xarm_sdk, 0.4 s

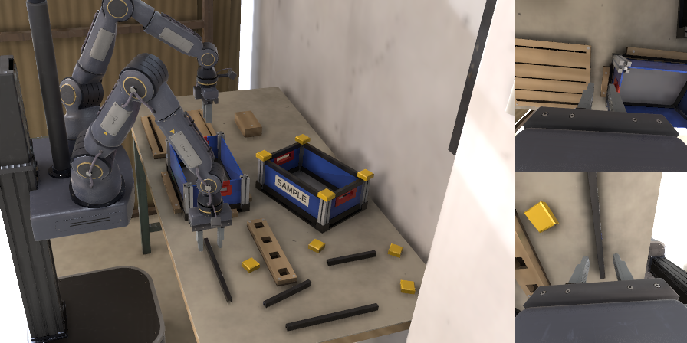R 334 -408 17, 0 0 -100, -100 1 0, 45. L 459 96 146, 0 0 -100, -1 -100 0, 26. Base. Camera 6 -1636 1086, 29 79 -54, 95 -32 4
right.set_servo_cartesian([334.3, -408.3, 17.1, 179.8, -0.1, -90.6])
right.set_gripper_position(345)
left.set_servo_cartesian([459.3, 96.2, 146.1, 180.0, 0.0, -0.5])
left.set_gripper_position(200)
base.move(0.0, 0.0, 0.0)

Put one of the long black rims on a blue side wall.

right.set_servo_cartesian([334.6, -408.2, 14.3, 179.8, -0.1, -90.5])
left.set_servo_cartesian([460.6, 97.4, 146.6, 180.1, -0.2, -0.5])
base.move(-0.1, -0.1, 0.0)
